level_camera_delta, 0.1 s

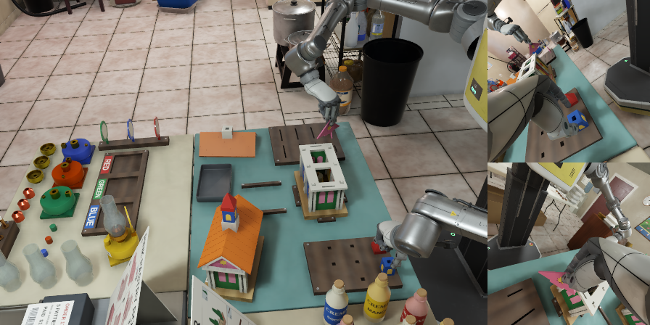R 240 831 1197, 8 99 -9, 62 -12 -78, 0, tips 18 46 133, 18 59 135, 7 49 68, -11 47 60. L 337 931 716, 0 100 0, 7 0 -100, 22, tips 14 -24 134, 16 -77 135, 7 -47 80, -11 -44 71. Base. Camera 1008, -3 64 77, 100 5 0

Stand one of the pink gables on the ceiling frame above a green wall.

R487492481499520500500t504538478i509459473m500500500r500500500 L500500500500500500501t501499500i500500500m500500500r500500500 B500500500
